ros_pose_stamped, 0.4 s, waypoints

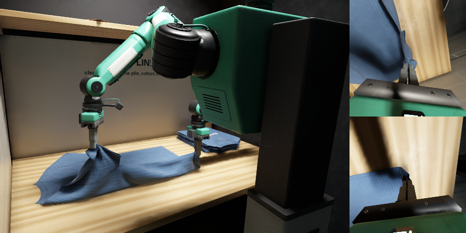R 403 -50 99, -7 -1 -100, -99 -12 7, 2. L 373 416 202, -5 3 -100, -90 43 6, 4. Base. Camera -488 525 493, 87 -44 -21, -44 -90 4
right_pose: {position: {x: 0.4032, y: -0.0497, z: 0.0988}, orientation: {x: 0.747, y: -0.663, z: -0.023, w: 0.025}}
right_gripper: {position: 0.0024}
left_pose: {position: {x: 0.3726, y: 0.4156, z: 0.2025}, orientation: {x: 0.533, y: -0.845, z: -0.026, w: 0.015}}
left_gripper: {position: 0.0036}
base: {forward: 0.0000, left: 0.0000, turn_left: 0.000}

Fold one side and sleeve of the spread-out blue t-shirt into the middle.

right_pose: {position: {x: 0.4285, y: -0.0470, z: 0.0946}, orientation: {x: 0.743, y: -0.661, z: -0.070, w: 0.073}}
right_gripper: {position: 0.0000}
left_pose: {position: {x: 0.4248, y: 0.4229, z: 0.1912}, orientation: {x: 0.531, y: -0.842, z: -0.082, w: 0.050}}
left_gripper: {position: 0.0061}
